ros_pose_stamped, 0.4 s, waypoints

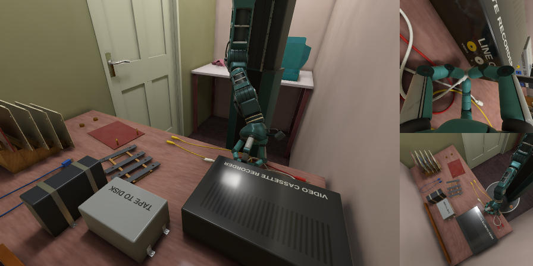R 366 256 37, 70 20 -68, 57 -74 37, 11, tips 0 -14 135, 11 6 136, -13 7 135. Base. Camera 792 462 438, -62 -59 -52, -70 72 1
pose: {position: {x: 0.3664, y: 0.2562, z: 0.0370}, orientation: {x: 0.844, y: 0.360, z: 0.395, w: 0.051}}
gripper: {position: 0.0106}
thumb: {thumb_x: 0.0000, thumb_y: -0.0136, thumb_z: 0.1353}
index: {index_x: 0.0111, index_y: 0.0064, index_z: 0.1359}
middle: {middle_x: -0.0125, middle_y: 0.0072, middle_z: 0.1353}
base: {forward: 0.0000, left: 0.0000, turn_left: 0.000}

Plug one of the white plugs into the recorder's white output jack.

pose: {position: {x: 0.3703, y: 0.2572, z: 0.0372}, orientation: {x: 0.844, y: 0.349, z: 0.405, w: 0.053}}
gripper: {position: 0.0000}
thumb: {thumb_x: 0.0000, thumb_y: -0.0076, thumb_z: 0.1306}
index: {index_x: 0.0113, index_y: 0.0068, index_z: 0.1366}
middle: {middle_x: -0.0055, middle_y: -0.0008, middle_z: 0.1276}
base: {forward: 0.0001, left: 0.0000, turn_left: 0.000}
